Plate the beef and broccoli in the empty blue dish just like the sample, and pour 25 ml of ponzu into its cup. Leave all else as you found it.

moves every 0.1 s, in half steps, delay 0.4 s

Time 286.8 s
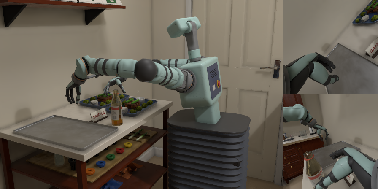C515 R467589611518565426403502477081t513493604i520586605m506586606e524567710 L422590566500600500585500447018t513476605i521446606m505446606e507547520

R531490490511506501500
R514496496503502499500
hold
R503496502
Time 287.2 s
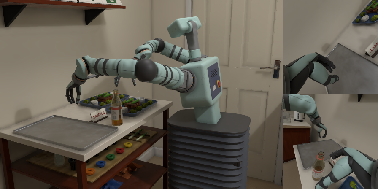C515 R482578604500588453400500501081t513493604i520586605m506586606e529535696 L422590566500600500585500447018t513476605i521446606m505446606e507547520

R504496500
Lt500504500i499496500m500495500
Lt500509500i499490500m500490500
Lt500514500i500485500m500485500
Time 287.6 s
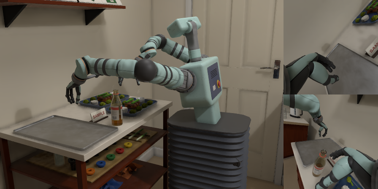C515 R485578603498591458400500504081t513493604i520586605m506586606e530531693 L422590567500600500585500447018t513476605i521446606m505446606e507547520

Lt500517500i500483500m500483500
Lt500518499i500483499m500483499
Lt500518499i500485499m500483499
Li500491500
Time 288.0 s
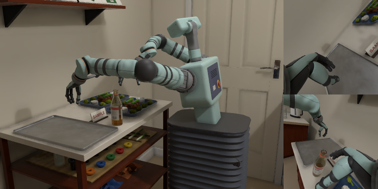C515 R486577603498591458400500504081t513493604i520586605m506586606e530531693 L422590566500600500585500447026t513480605i520442606m506441606e507547520

Li500494500
Li500497500
hold
hold
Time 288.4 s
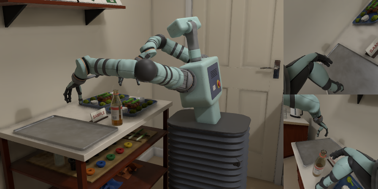C515 R485578603498591458400500504081t513493604i520586605m506586606e530531693 L422590566500600500585500447068t512501605i520420605m506420605e507547520

hold
hold
hold
hold
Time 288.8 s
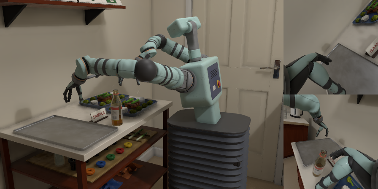C515 R485578603498591458400500504081t513493604i520586605m506586606e530531693 L422590566500600500585500447080t512507604i520414605m506414605e507547520

hold
hold
hold
hold
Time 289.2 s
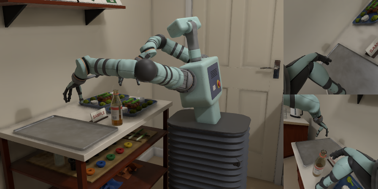C515 R485578603498591458400500504081t513493604i520586605m506586606e530531693 L422590566500600500585500447080t512507604i520414605m506414605e507547520

hold
hold
hold
hold
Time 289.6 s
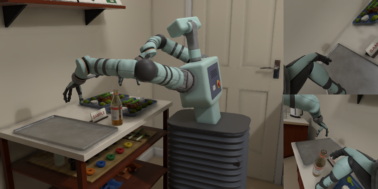C515 R485578603498591458400500504081t513493604i520586605m506586606e530531693 L422590566500600500585500447080t512507604i520414605m506414605e507547520

hold
hold
hold
hold
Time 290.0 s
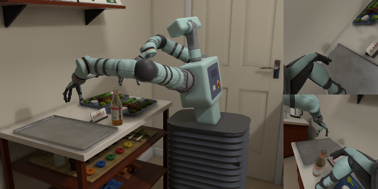C515 R485578603498591458400500504081t513493604i520586605m506586606e530531693 L422590566500600500585500447080t512507604i520414605m506414605e507547520

done
